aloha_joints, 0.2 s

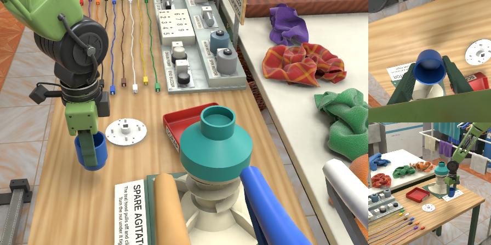R joints -7 31 122 0 27 37, 697 77 110, 0 0 -100, 51 86 0, 57. Torso joints 530. Camera 480 -495 665, 47 61 -64, 79 -61 1
[-0.120, 0.535, 2.137, -0.001, 0.470, 0.650, 0.55, 0.530]

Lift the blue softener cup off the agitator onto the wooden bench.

[-0.157, 0.582, 2.189, 0.007, 0.370, 0.680, 0.52, 0.530]
